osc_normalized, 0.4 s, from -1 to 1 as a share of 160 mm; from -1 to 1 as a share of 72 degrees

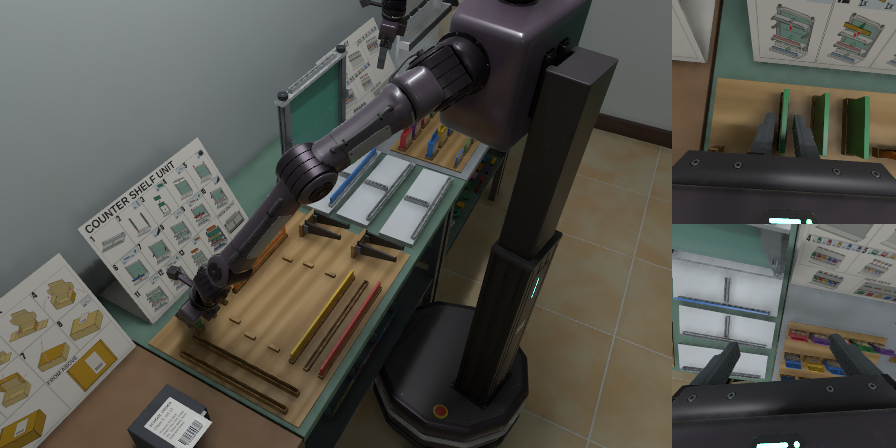R 527 -211 357, 13 3 -99, 46 -89 4, 110. L 413 669 36, 49 10 -87, 21 -98 1, 21. Base. Camera -410 1045 1137, 49 -54 -69, -74 -67 0

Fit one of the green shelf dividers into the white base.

[0.000, 0.000, 0.000, 0.000, 0.000, 0.000, -0.99, 0.000, 0.000, 0.000, 0.000, 0.000, 0.000, 1.00, 0.000, 0.000, 0.000]
